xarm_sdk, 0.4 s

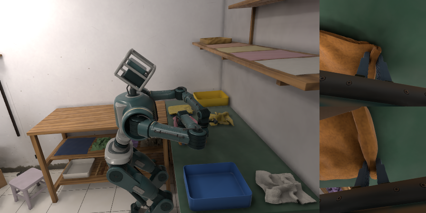R 315 -51 18, 1 16 -99, -8 -98 -16, 16. L 441 -62 19, 1 15 -99, -8 -99 -15, 16. Base. Camera 100 -1181 723, 6 93 -36, 99 -10 -7
right.set_servo_cartesian([315.1, -51.4, 17.9, -170.8, 0.1, -4.7])
right.set_gripper_position(120)
left.set_servo_cartesian([441.1, -61.7, 18.7, -171.4, 0.0, -4.5])
left.set_gripper_position(127)
base.move(0.0, 0.0, 0.0)

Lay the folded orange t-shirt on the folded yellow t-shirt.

right.set_servo_cartesian([314.8, -47.2, 14.9, -171.3, 0.2, -4.7])
right.set_gripper_position(49)
left.set_servo_cartesian([441.9, -55.9, 15.4, -171.4, -0.1, -4.4])
left.set_gripper_position(49)
